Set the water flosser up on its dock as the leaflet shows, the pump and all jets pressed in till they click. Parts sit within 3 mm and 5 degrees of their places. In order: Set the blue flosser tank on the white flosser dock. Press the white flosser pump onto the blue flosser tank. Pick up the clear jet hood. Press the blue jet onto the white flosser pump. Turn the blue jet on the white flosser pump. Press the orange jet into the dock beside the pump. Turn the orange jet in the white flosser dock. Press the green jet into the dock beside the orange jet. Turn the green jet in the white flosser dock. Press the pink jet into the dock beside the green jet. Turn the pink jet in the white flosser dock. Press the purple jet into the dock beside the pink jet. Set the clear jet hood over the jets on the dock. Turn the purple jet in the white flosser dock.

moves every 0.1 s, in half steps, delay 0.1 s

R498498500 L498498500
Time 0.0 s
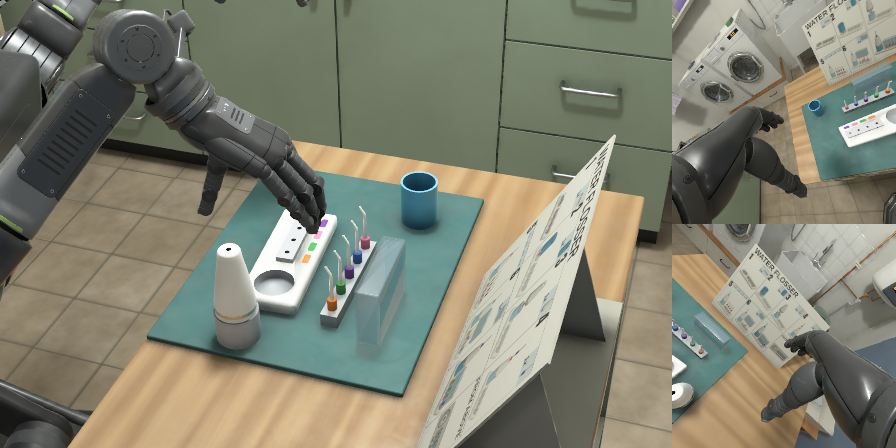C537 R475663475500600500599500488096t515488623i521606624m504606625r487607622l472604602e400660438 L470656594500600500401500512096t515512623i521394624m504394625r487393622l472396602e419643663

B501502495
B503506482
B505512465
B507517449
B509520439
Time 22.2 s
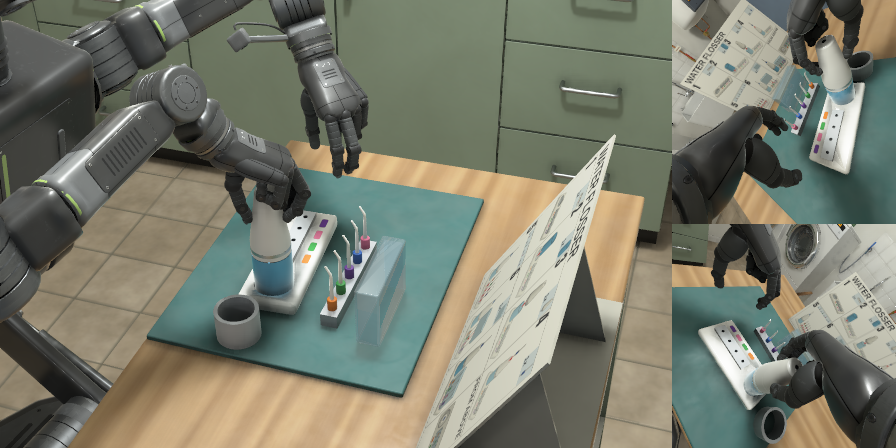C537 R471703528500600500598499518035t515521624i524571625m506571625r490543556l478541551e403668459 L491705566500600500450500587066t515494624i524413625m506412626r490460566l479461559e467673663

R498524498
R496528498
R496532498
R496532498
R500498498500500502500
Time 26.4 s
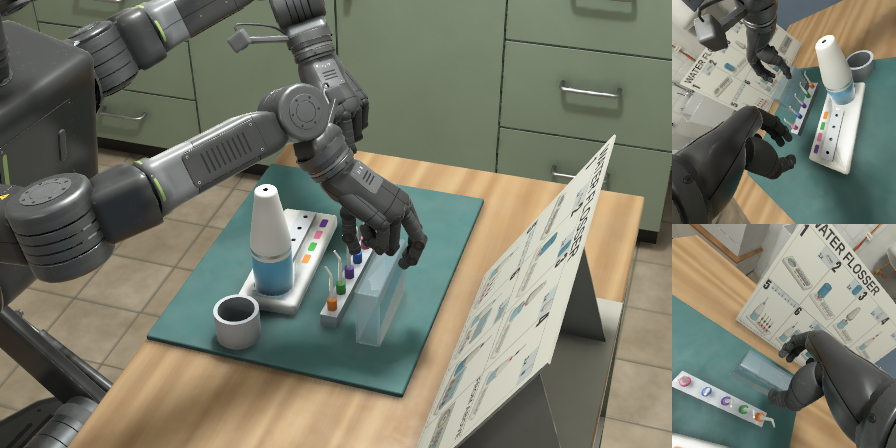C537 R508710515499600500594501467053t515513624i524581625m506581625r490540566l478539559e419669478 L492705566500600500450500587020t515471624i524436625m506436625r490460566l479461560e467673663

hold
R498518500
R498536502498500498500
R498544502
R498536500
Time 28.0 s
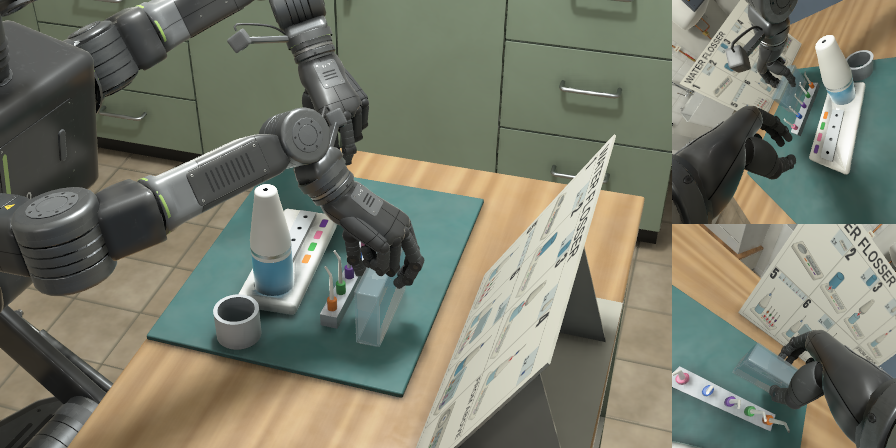C537 R508719515500600499594500467037t515520624i524572625m506572625r490540566l478539559e420673477 L492705566500600500450500587020t515471624i524436625m506436625r490460566l479461560e467673663

Ri500495500m500495500
Rt500504500i500495500m500495500
Rt500504500i500495500m500495500
Rt500502500i500499500m500499500
Rt500508499i499497499m500498499r500500498l501500499
Rt501513497i499495498m500495498r500500497l501500497
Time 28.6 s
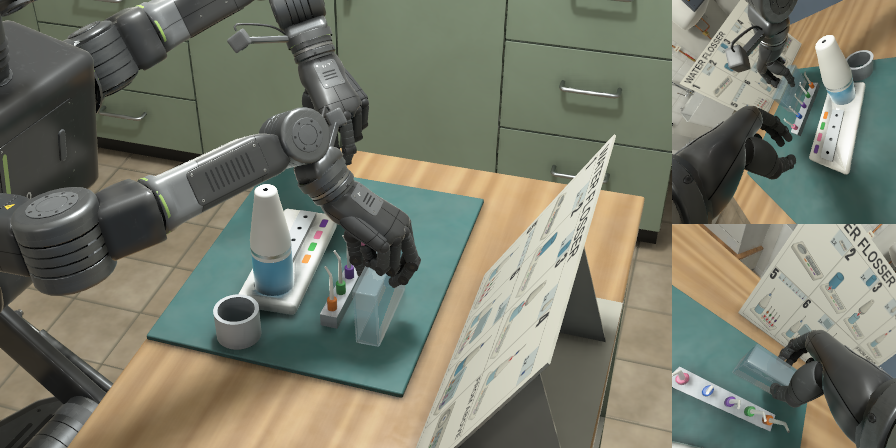C537 R508719515500600499594500467030t515522625i524567626m506567626r490540566l478539559e420673477 L492705566500600500450500587020t515471624i524436625m506436625r490460566l479461560e467673663

Rt501514496i499494498m500494497
R496494498t501515496i499492498m500492497r500500497l501500497
R494478494t501514497r500500497
R489460487l500500498
R473456460r500500497l500500498
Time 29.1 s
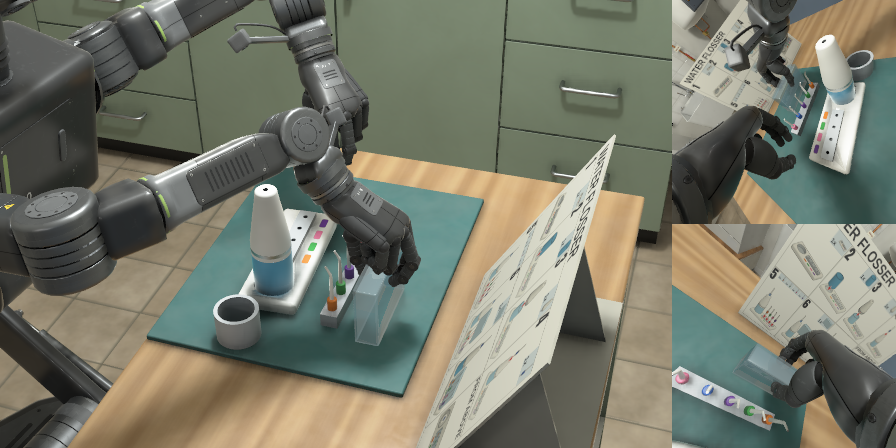C537 R508717515500600499594500467028t515524624i523567625m507567625r490540561l479539555e419672476 L492705566500600500450500587020t515471624i524436625m506436625r490460566l479461560e467673663

R456462433500498500500
R442476408r500501497l500501498
R436488402502496500500
R435494400
R436494402500496500500t501515497r499501498l500501499
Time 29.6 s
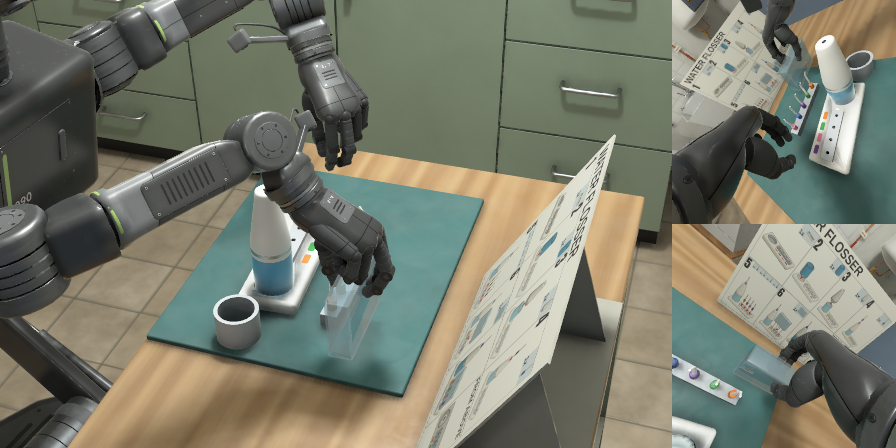C537 R496711496500600500595500468028t515523624i523567625m507567625r490541558l479540552e404671459 L491705566500600500450500587020t515471624i524436625m506436625r490460566l479461560e467673663

R435492400
R433494398500496502500e414504441
R438494402m499493498r500502499l500501499e421510451
R442498410500496500500e425510459
R458512437e446514471 L498498500
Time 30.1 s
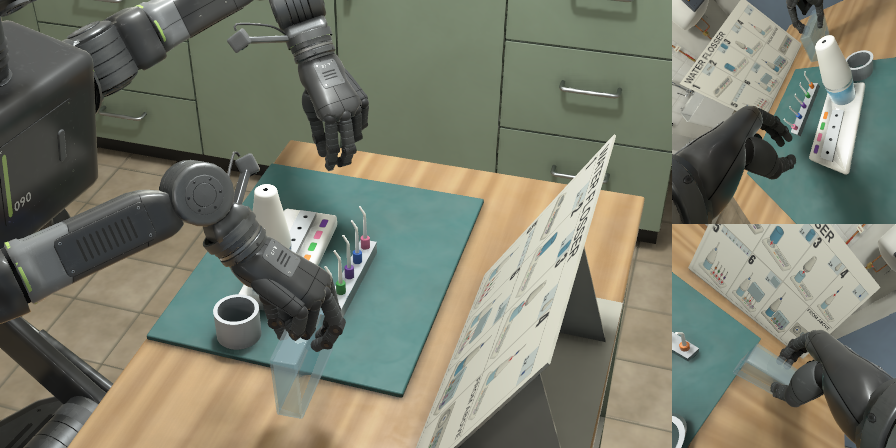C537 R481710472500600500596500471028t515523624i523567625m506567625r490543556l478542551e384673445 L491705566500600500450500587020t515471624i524436625m506436625r490460566l479461560e467673663

R476522464e471516484
R489518487
hold
hold
hold
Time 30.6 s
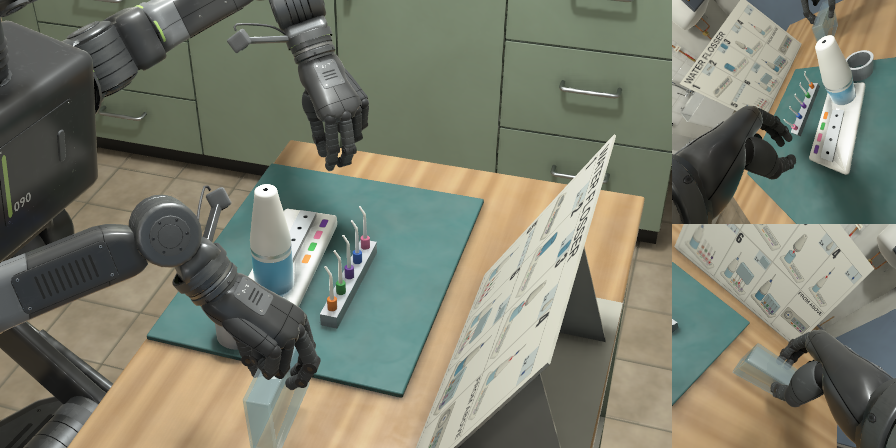C537 R476713465500600500596500472028t515523624i523567625m506567625r490543556l478542551e379675442 L492705566500600500450500587020t515471624i524436625m506436625r490460566l479461560e467673663

hold
hold
R500498502
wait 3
L503500484496500502500
L510504465492500505500
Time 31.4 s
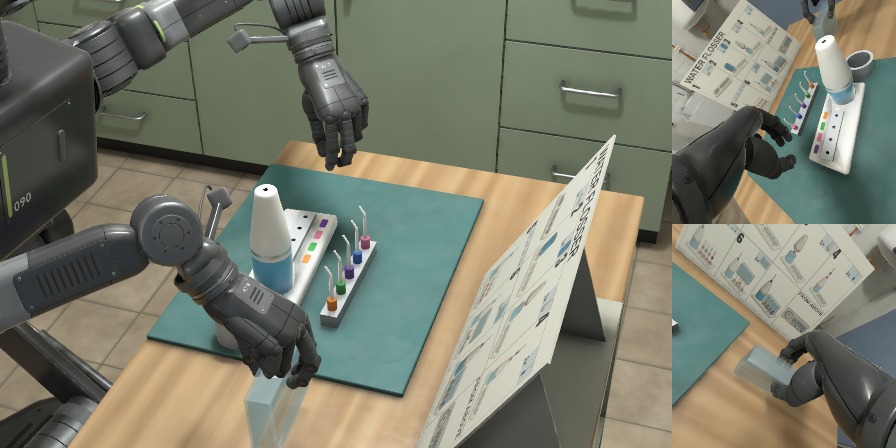C537 R477713465500600500596500472028t515523624i523567625m506567625r490543556l478542551e380675443 L492705566500600500450500587020t515471624i524436625m506436625r490460566l479461560e467673663

L520510439488500507500
L527512420485500509500
L528514410481502511500
L528514414481502511500
L522510430485500509500e523506452
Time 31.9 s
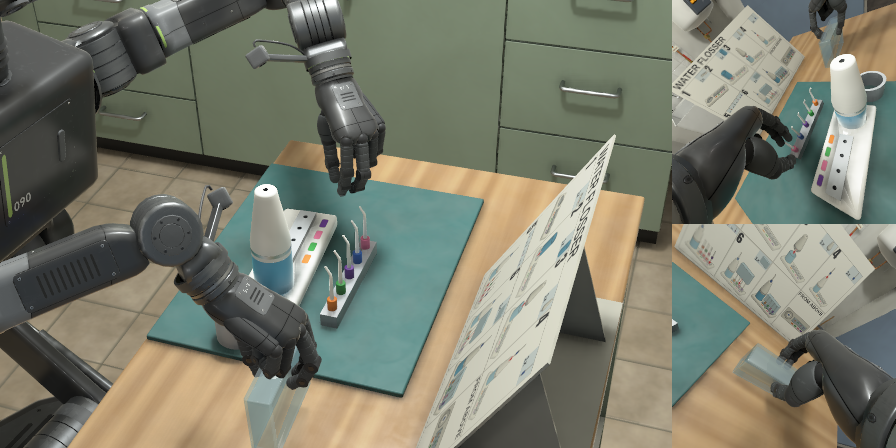C537 R477714465500600500596500472028t515523624i523567625m506567625r490543556l478542551e380675443 L497708548492599488451506587020t515471624i524436625m506436625r490460566l479461560e475675650

L515506451488500505500
L506500476
L501500492
hold
hold
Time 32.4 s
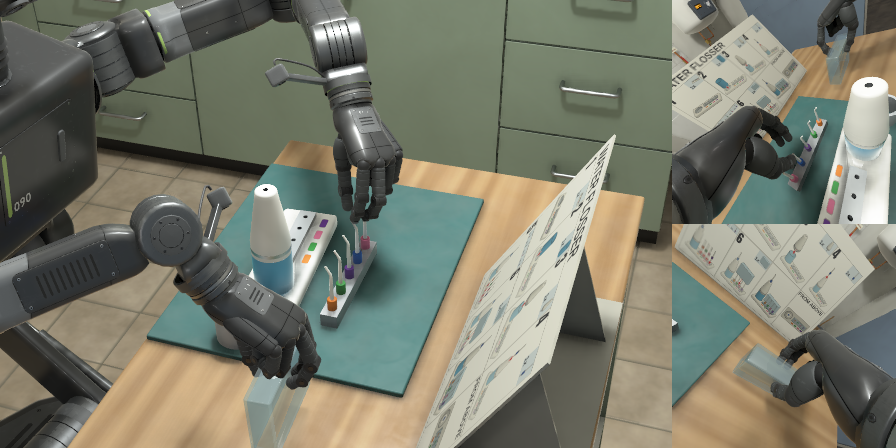C537 R477713465500600500596500472028t515523624i523567625m506567625r490543556l478542551e380675443 L500710539489598482451510586020t515471624i524436625m506436625r490460566l479461560e477675645

R498498500
hold
L498498504
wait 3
L498512500
L500528500500498500500
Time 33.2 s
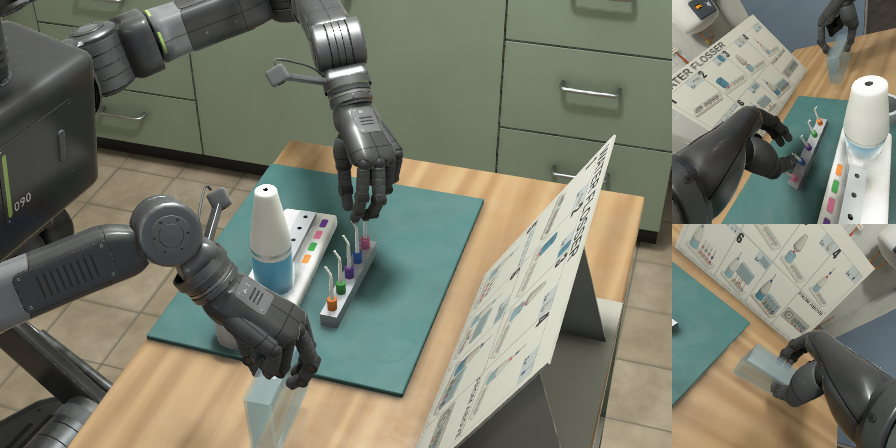C537 R476713465500600500596500472028t515523624i523567625m506567625r490543556l478542551e380675443 L500710539489598482451510586020t515471624i524436625m506436625r490460566l479461560e477675646

L500546500
L500554500
L498560500
L498556500498500500500e502520502
L498544502
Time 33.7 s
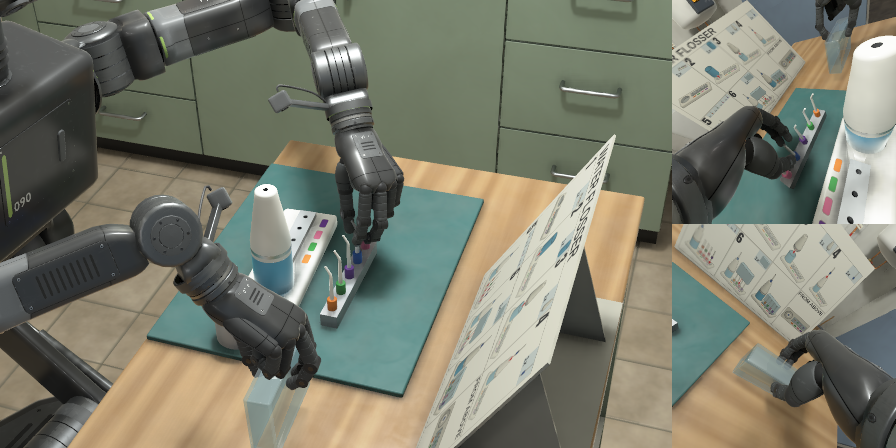C537 R477714465500600500596500472028t515523624i523567625m506567625r490543556l478542551e380675443 L501723539489598482450510586020t515471624i524436625m506436625r490460566l479461560e478681646

L496532502
L496516502
L498506500
hold
hold
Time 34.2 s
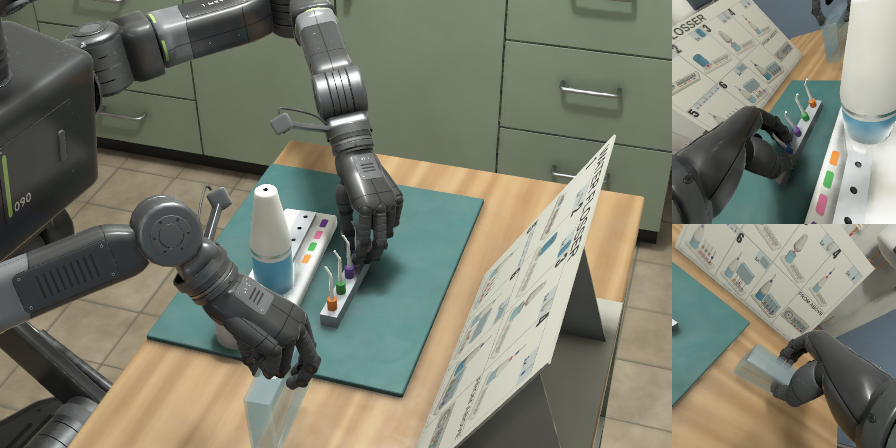C537 R476713465500600500596500472028t515523624i523567625m506567625r490543556l478542551e380675443 L500729539488598481450511586020t515471624i524436625m506436625r490460566l479461560e478682646

hold
Lt500494500i500505500m500505500
hold
Lt500494500i500506500m500505500
Lt500495500i500506500m500505500
Lt500495500i500506500m500505500
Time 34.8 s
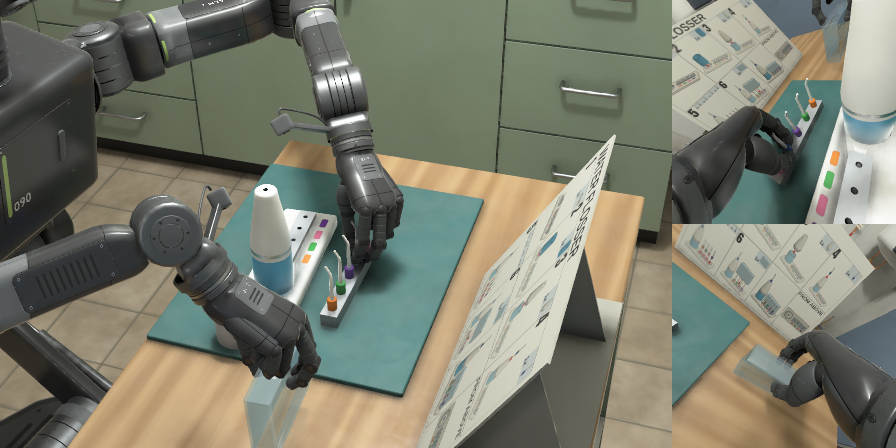C537 R476713465500600500596500472028t515523624i523567625m506567625r490543556l478542551e380675443 L500729539488598481450511586008t515465625i524442626m506441626r490460566l479461560e478682646

Lt500498499i500502499m500501499
Lt501490497i499504498m500504498r500500499l500500499
Lt502481493i498507497m499508496r500500497l500500497
Lt503476490i497511496m499511495l501500497
Lt502478491r500500497
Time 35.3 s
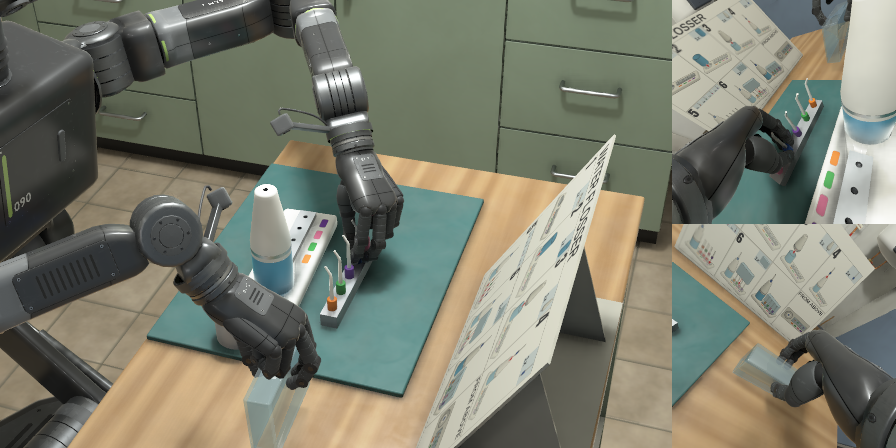C537 R477714465500600500596500472028t515523624i523567625m506567625r490543556l478542551e380675443 L500729539488598481450511586004t516462624i524444626m506442625r490460564l479461557e478682646

L498486500t502478491i497512495m500512494r500500497l501499497
L498464500t502479491
L498438500r500500497l500500498
Rt500515497i500493499 L498414500r500500497l500500498
L490396505500506500500e496460494
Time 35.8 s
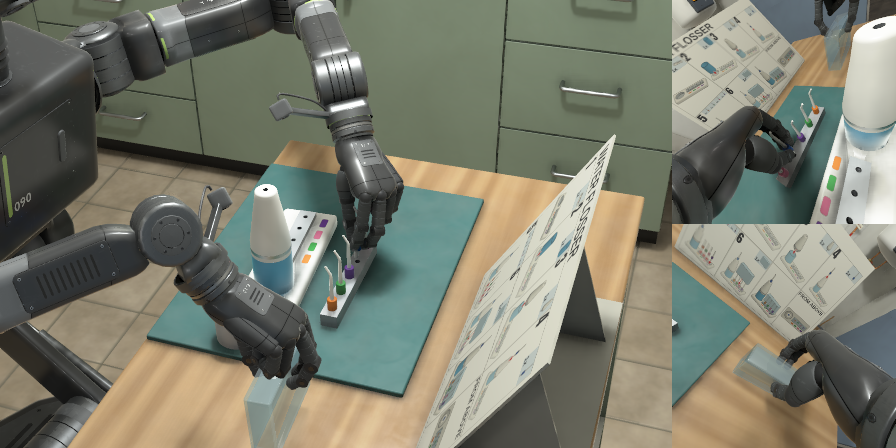C537 R477713465500600500596500472028t515524624i523567625m506567625r490543556l478542551e380675443 L500719539488598481450511586004t516462624i523444625m507442625r490460560l479460554e477679646

L479382509500518500500r500499497l500499498e494458496
L463384518500536500500e494468498
L448400525500550500500
L436420532500560500500t501478491r499499499l500499499
L434444532500564500500
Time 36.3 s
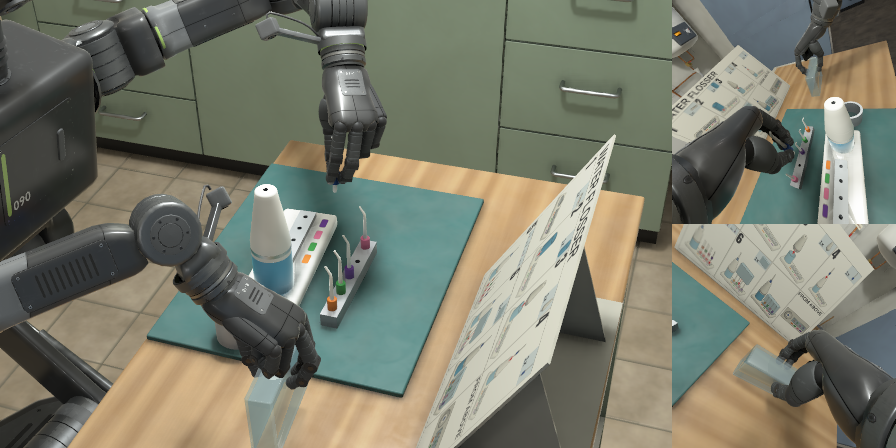C537 R476713465500600500596500472028t514524624i524567626m506567625r490543556l478542551e379675443 L491693544484598486479511597004t516462624i523444625m507443625r490459557l478459552e476672647

L434454530500566500500
L433458524502566500500r500498499
L439458514500566500500e512490461
L442460500500566500500e514488445
L452460473498564498500e517482421
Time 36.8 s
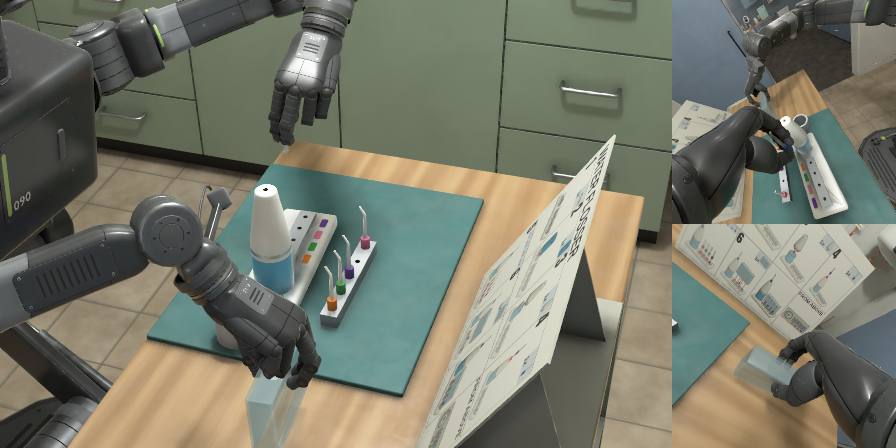C537 R477714465500600500596500472028t514524624i524567626m506567625r490543556l478542551e380675443 L476683549480598496534511594004t516462624i523444625m507442625r490457556l478458551e478671640

L466460440498562498500
L482468413496556496500
L493482396494548496500
L499506416494534496500
Rt502515497i499493498 L499528456e499510450
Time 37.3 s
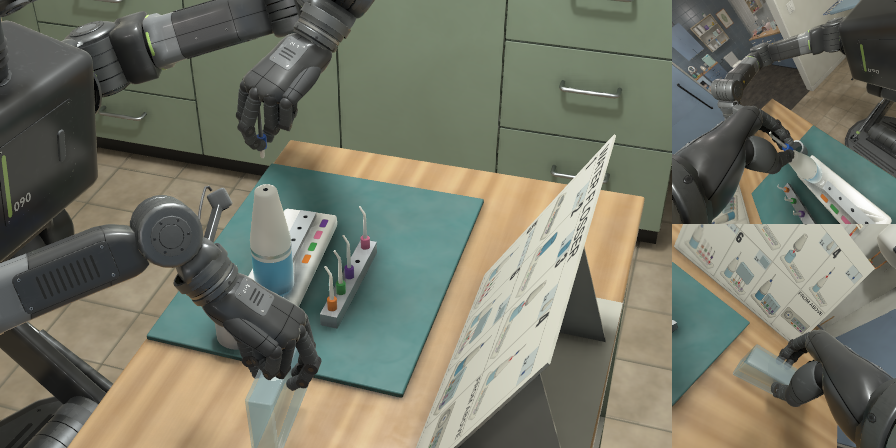C537 R477714465500600500596500472028t514524624i524567626m506567625r490543556l478542551e380675443 L471677530482598501571513569004t516462624i523444625m507442625r490457556l478458551e480668610

L499532490
L498518506
L498504504500500500500
L498500502
hold
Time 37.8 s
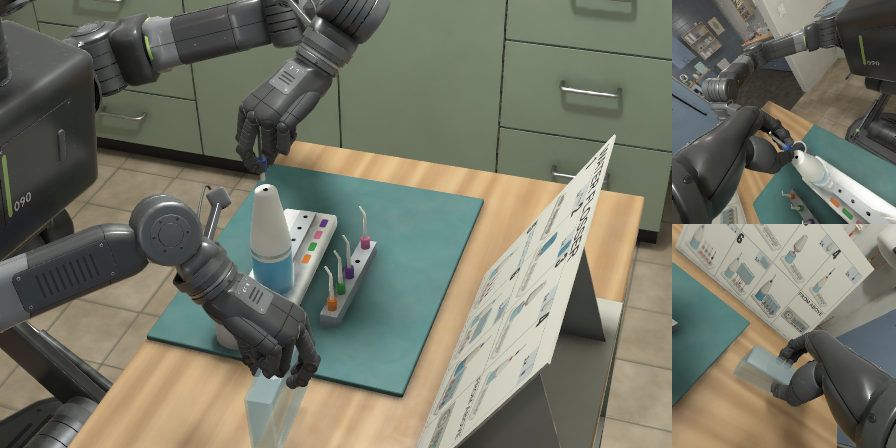C537 R476713465500600500596500472028t515524624i524567626m506567625r490543556l478542551e379675443 L471682528482598501572513568004t516462624i523444625m507442625r490457556l478458551e480669609

hold
hold
hold
L500496504i498511496m498512494
hold
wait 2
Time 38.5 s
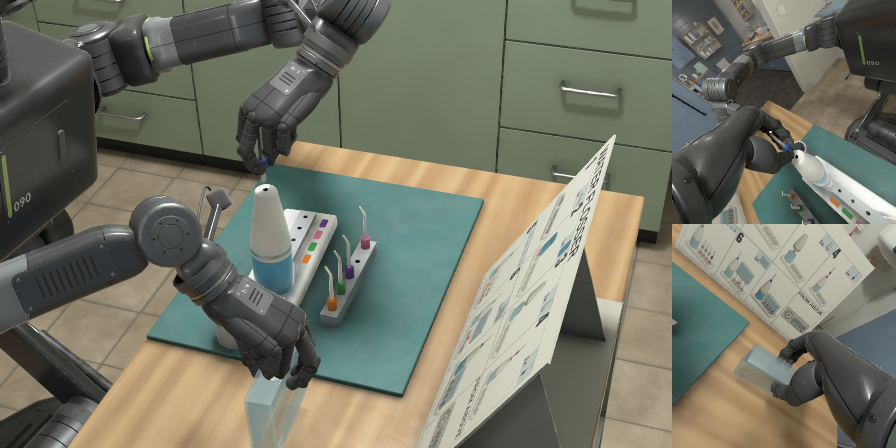C537 R476714465500600500596500472028t515524624i524567626m506567625r490543556l478542551e379675443 L472682528482598501572513568003t515462624i524444625m505443625r490457556l478458551e480669609

L498500502
L500502502500500502500
L500506504
L500506504500500504500
L500506502
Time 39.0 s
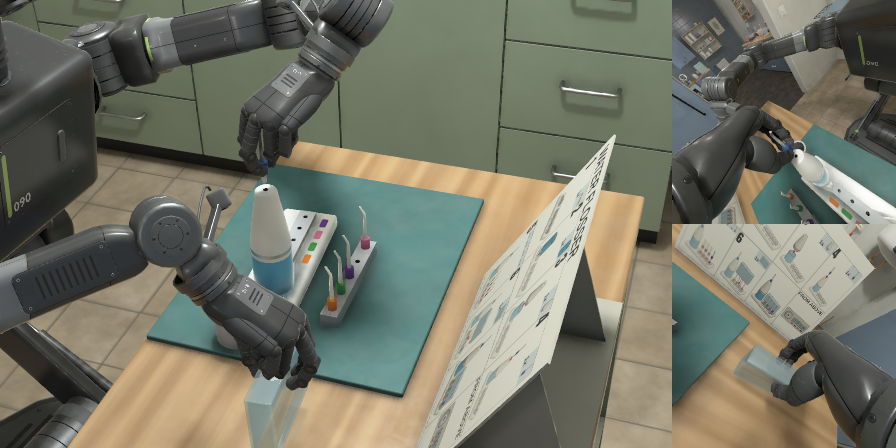C537 R476714465500600500596500472028t515524624i524567626m506567625r490543556l478542551e379675443 L472683529480598501572514568003t515462624i524444625m505443625r490457556l478458551e481670609

L500508502
L498510502
L498512502
L498510502
L498510502
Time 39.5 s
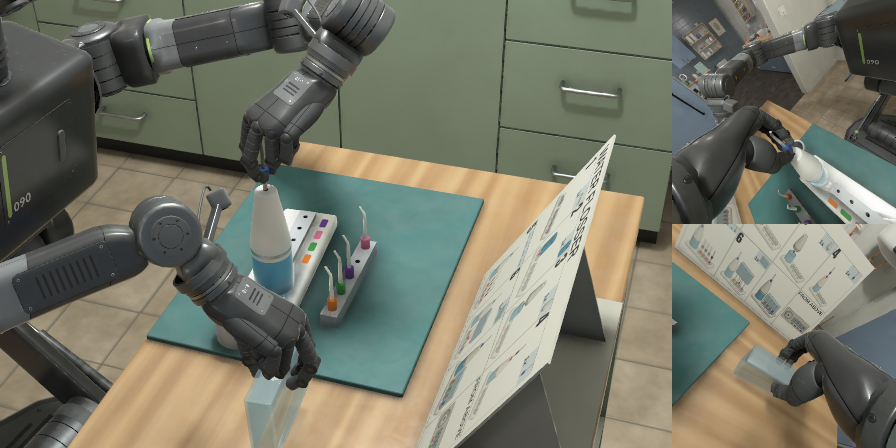C537 R476714465500600500596500472028t515524624i524567626m506567625r490543556l478542551e379675443 L472686528480598501572514568003t515462624i524444625m505443625r490457556l478458551e481672609

Rt503515496 L498510504
L500512504
L500514502t501479492
L498516500
L498514502
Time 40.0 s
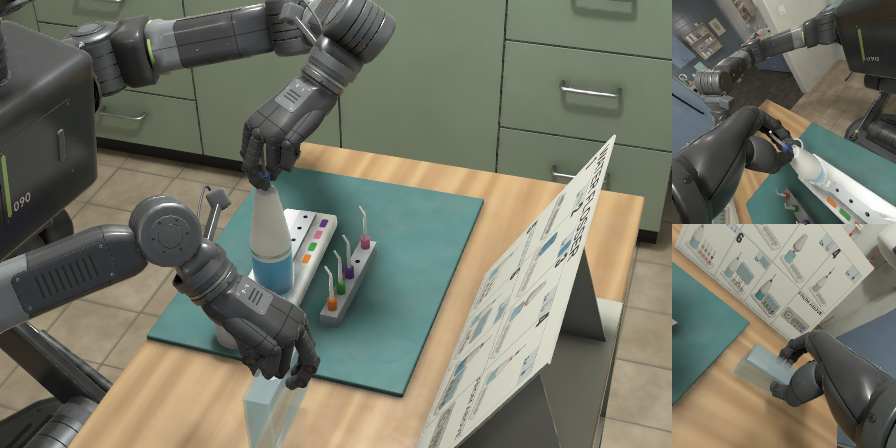C537 R476714465500600500596500472028t516524624i524567626m506567625r490543556l478542551e379675443 L472688528480598501572514568003t515462624i524444625m505443625r490457556l478458551e482674610

L498516502
L500520502
L500522502
Rt500515497i499492498 L500522502502500500500
L498524502e502504502
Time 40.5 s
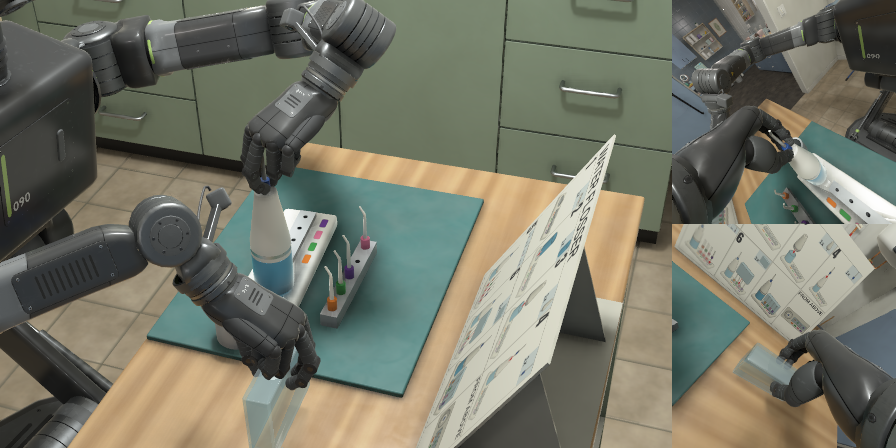C537 R476713465500600500596500472028t516524624i524567626m506567625r490543556l478542551e380675443 L472690529480598500572515568003t515461624i524444625m505443625r490457556l478458551e482675611

L500498502500500500500t503479491i497512495m500511495e500500498
L500498502502500500500
hold
hold
L496500502
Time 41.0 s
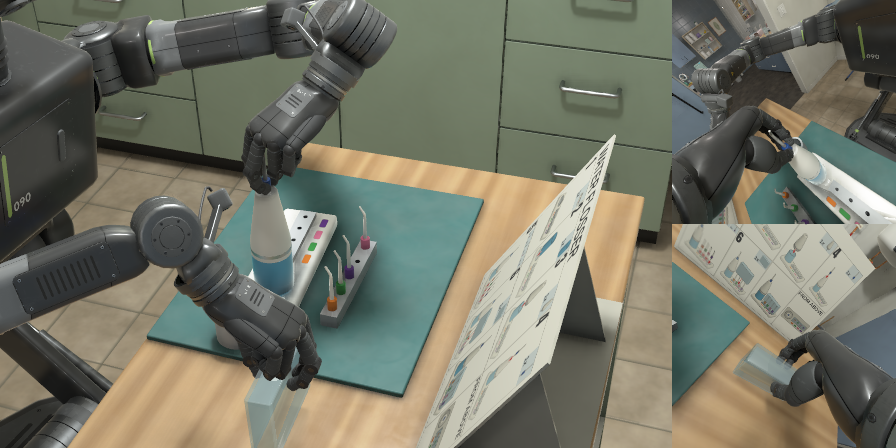C537 R477714465500600500596500472028t515524624i524567626m506567625r490543556l478542551e380675443 L472690529480598501572514568003t515461624i524444625m505442625r490457556l478458551e482675610

hold
Lt502482493i498510496m500510496
Lt501492497i499504498m500504498
Lt500501500i500499500m500499500
Lt500501500
Lt500502500i500499500m500498500
Lt500502500i500498500m500498500
Lt500505500i500495500m500495500
Lt500507500i500493500m501493500r500500503l500501504
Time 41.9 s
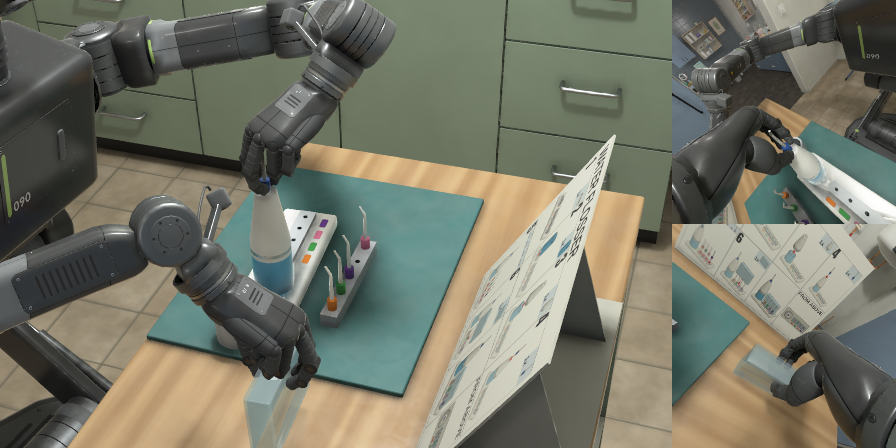C537 R476714465500600500596500472028t515524624i524567626m506567625r490543556l478542551e379675443 L472690529480598501572514568009t515464624i524441626m505439625r490457556l478458551e482675610

Li499495500m501496500r500502506l500501503
Lm501500500r500504505l501502506
Lr500502505l501501504
L498498502500494500500r500499503l500500503
L498498502502488500500r500499503l500500502
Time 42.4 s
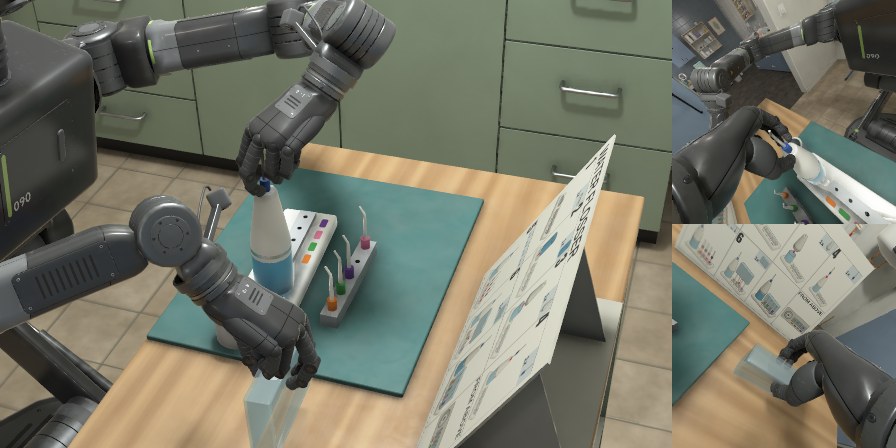C537 R476713465500600500596500472028t515524624i524567626m506567625r490543556l478542551e379675443 L472690529480598501572514568020t515470624i523435626m506436625r490460563l479461557e482675611

L498496502502476500500r500500502
L498496502502468500500
L498496502504460502500r500501501l501500501
L498496502504458502500
L498496502504458502500e495486544
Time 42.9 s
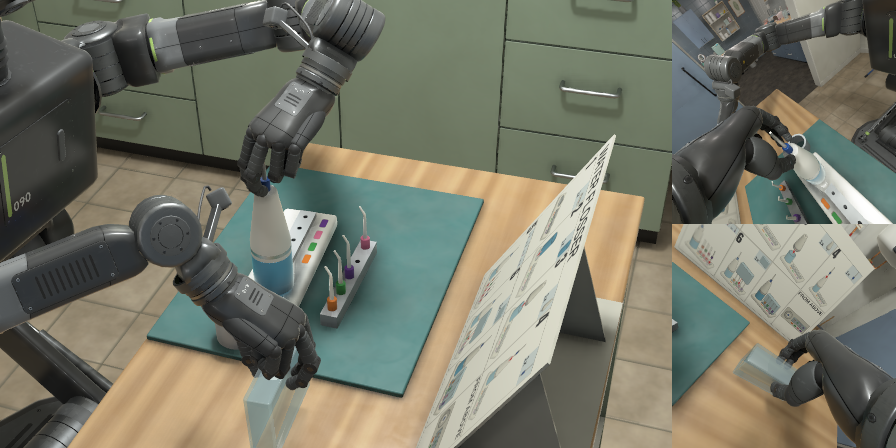C537 R476713465500600500596500472028t515524624i524567626m506567625r490543556l478542551e379675443 L472690528479598499553512584020t515471624i523435626m506436625r490460566l479461559e482674618

L496496502502458502500
L496496502502458502500
L498498502502458502500
L498498502502458500500
L496498502500458500500
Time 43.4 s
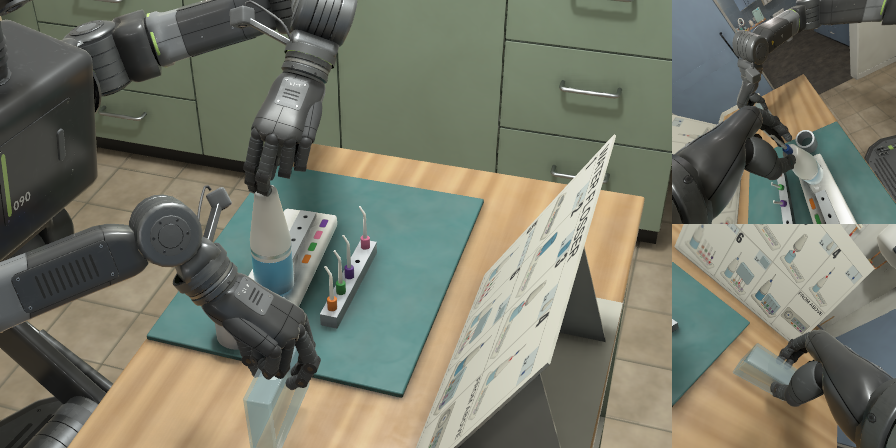C537 R476713465500600500596500472028t515524624i524567626m506567625r490543556l478542551e379675443 L472689528479598494519510598020t515471624i523435626m506436625r490460566l479461560e480670628

L496496504500458500500
L496498504500458500500e486472529
L496498502500458500500
L496498502500458498500
L498498502500458498500
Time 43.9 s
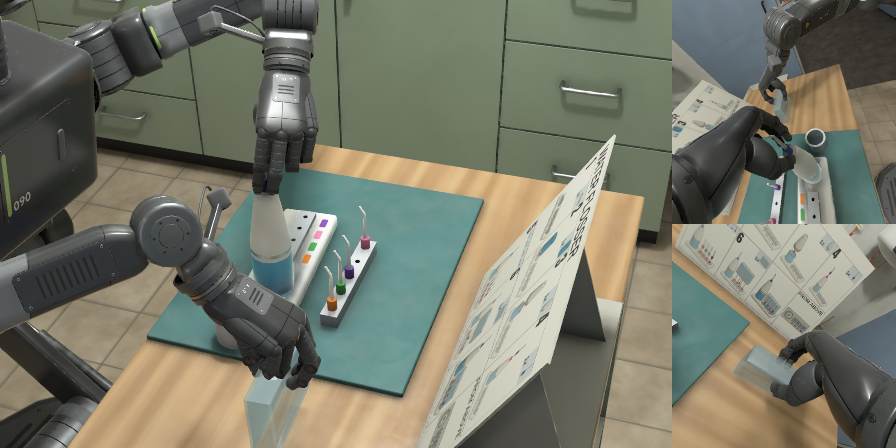C537 R476714465500600500596500472028t515524624i524567626m506567625r490543556l478542551e380675443 L471689528482598487483510598020t515471624i523435626m506436625r490460566l479461560e477663635

L498498502498456500500
L496498502498456500500
L496496502500456500500e484464501
L496496502500458500500
L496498500500458500500
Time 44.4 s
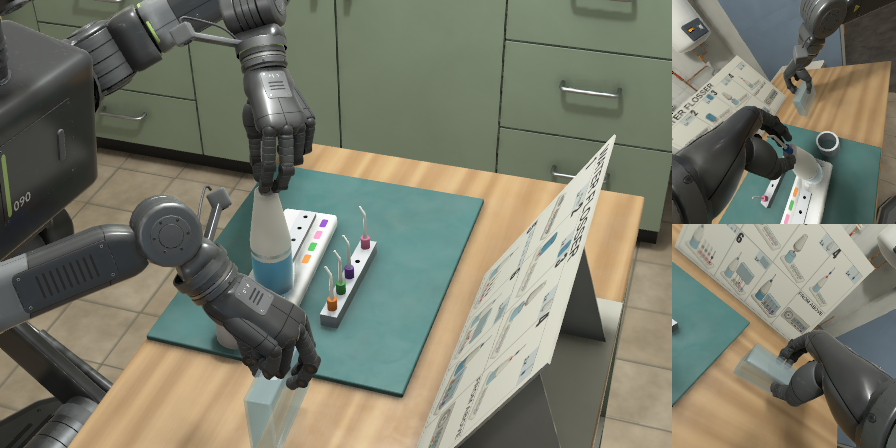C537 R476714465500600500596500472028t515524624i524567626m506567625r490543556l478542551e380675443 L471689528488598481449510585020t515471624i523435626m506436625r490460566l479461560e473656636

L496498502500458500500
L496498502500458500500
L496498502500458500500e484462475
L496498500500460498500
L498498500500468498500
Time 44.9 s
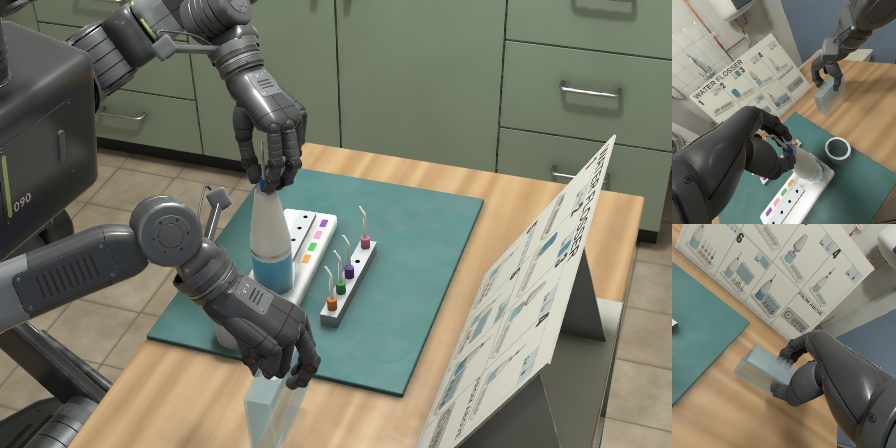C537 R476713465500600500596500472028t515524624i524567626m506567625r490543556l478542551e380675443 L471689528495597478422510562020t515471624i523435626m506436625r490460566l479461560e470647632

L498498502500476500500
L498498502502486500500
L498498502
hold
hold
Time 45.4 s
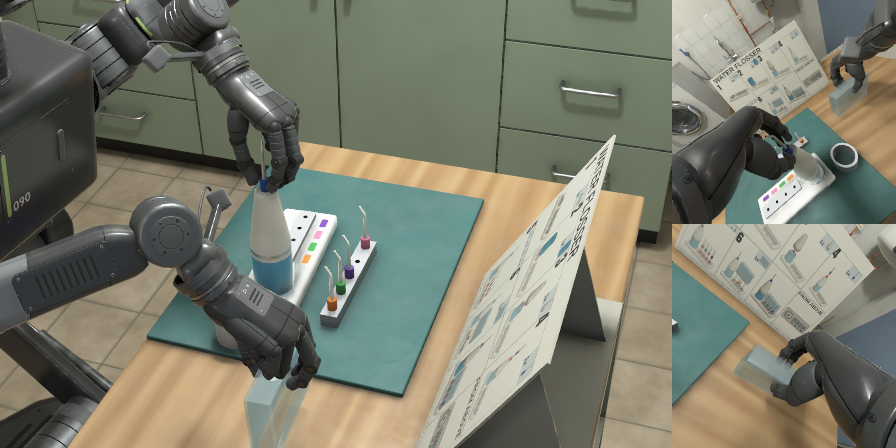C537 R476714465500600500596500472028t515524624i524567626m506567625r490543556l478542551e380675443 L471689528499598478414510550020t515471624i523435626m506436625r490460566l479461560e469645629

Lt500497500i500505500m500504500
Lt500496500i500506500m500505500
Li500506500m500505500
Lt500497501i500506500m500505500
Lt500497501i500506500m501505500
Lt500496500i500506500m500505500
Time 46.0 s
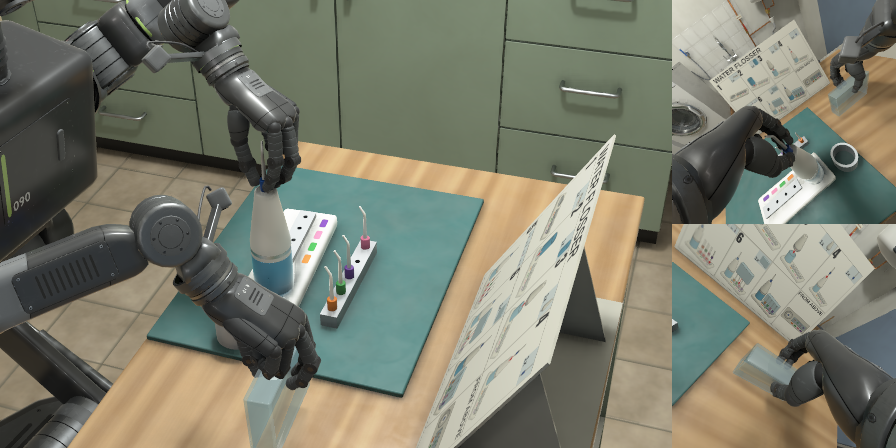C537 R476714465500600500596500472028t515524624i524567626m506567625r490543556l478542551e380675443 L471689528499598478414510550009t515467625i524443626m506442626r490460566l479461560e469645629

Lt500497499i500502499m500501499
Lt501491497i499504498m500503498r500500499l500500499
Lt501485495i498506497m500506496r500500497l500500497
hold
L498498502498502500500t501489496i499505498m499506497r500500497l501500497
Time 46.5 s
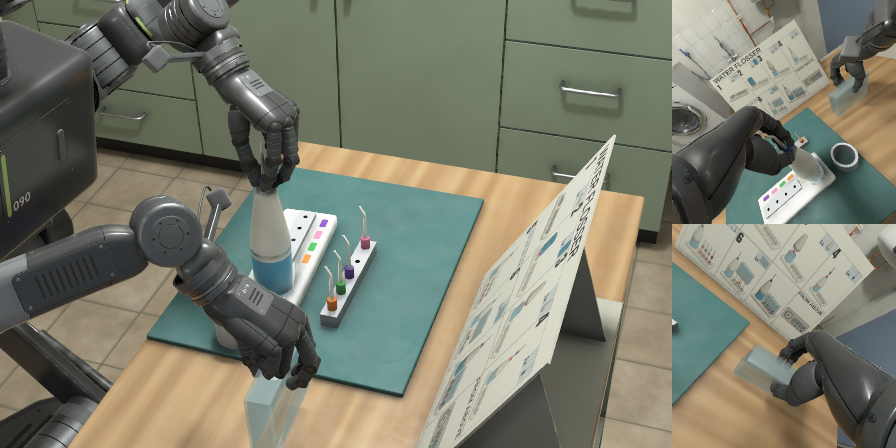C537 R476714465500600500596500472028t515524624i524567626m506567625r490543556l478542551e380675443 L471689528499598479414510550005t515465624i523445626m507443625r490460564l479460558e469645629

L498498502498508500500r500500497l501500498
L500498502500518500500t501490497l501500498
L500498502500528500500m500505498r500500497l500500498
L500498502500536500500
L500498504500540500500r500499497l500500498
